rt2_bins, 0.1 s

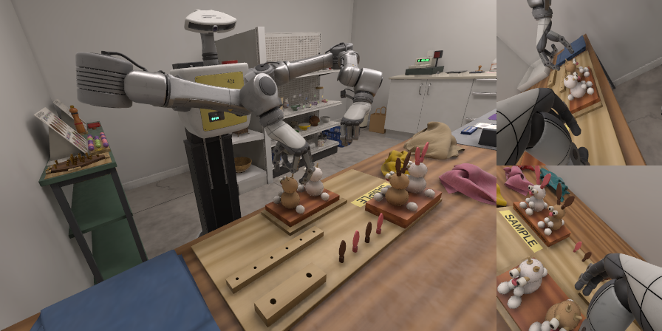R 577 -47 155, -18 -1 -98, 94 29 -18, 67, tips 12 10 134, 26 92 135, 7 93 135, -11 43 71. L 532 275 145, 0 0 -100, -26 96 0, 9, tips 17 -33 122, 18 -69 123, 7 -47 80, -11 -43 71. Base. Camera 1024 -452 441, -79 47 -39, 55 83 -9

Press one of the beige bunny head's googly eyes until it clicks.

0 127 128 122 128 128 128 92 128 128 128 128 128 128 128 128 128 128 128 128 128 128 128 128 128 128 233 128 128 128 128 128 128 128 128 128 128 128 128 128 128 128
